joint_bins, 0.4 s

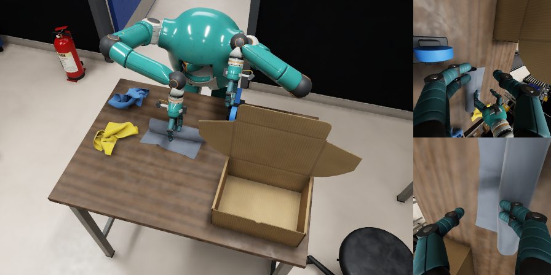R joints 139 43 -92 100 -90 77 86, 543 11 77, 37 0 -93, -93 -1 -37, 63, tips 0 -41 145, 12 39 147, -12 39 146. L joints 99 76 -18 144 -91 115 83, 422 213 192, 62 0 -78, 78 0 62, 40, tips 0 29 146, 12 -28 147, -12 -28 147. Torso joints 351. Base. Camera 1332 349 1184, -58 -14 -80, -25 97 1

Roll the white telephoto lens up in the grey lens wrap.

126 127 127 122 127 127 123 137 128 128 128 128 129 128 128 128 128 128 128 128 128 128 128 128 80 128 128 128 128 128 128 128 128 128 128 128 128 128
